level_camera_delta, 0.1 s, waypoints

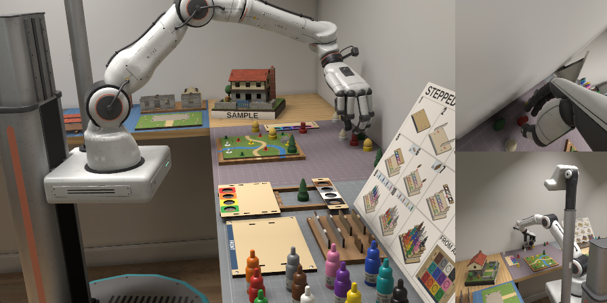R 356 406 1461, 0 100 0, 41 0 -91, 29, tips 21 41 176, 34 91 178, 9 91 178, -14 57 94, -30 56 85. Base. Camera 464, -2 30 95, 100 5 0

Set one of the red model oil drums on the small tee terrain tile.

R500506500500498500491t500505500i500494500m500495500r500500500l501500500 B500500500
